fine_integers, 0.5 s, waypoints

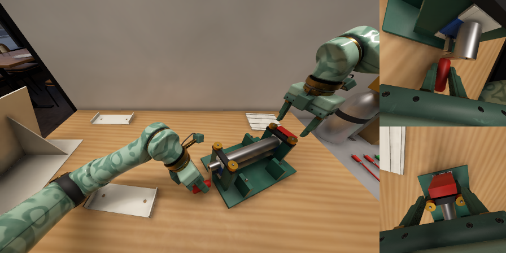R 514 -331 172, 0 0 -100, -91 -41 0, 74. L 371 -37 42, -14 -54 -83, -85 -36 38, 24. Base. Head 1 42. Camera 199 1 447, 74 1 -67, 1 -100 0
51401,-33106,17219,-26342,17090,-77,7369,37125,-3690,4207,22045,-13197,2156,2359,0,0,0,122,7374

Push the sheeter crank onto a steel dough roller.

51407,-33088,17230,-26338,17086,-82,7369,38141,-3173,4095,22087,-13140,2160,1918,2,-17,-2,113,7375
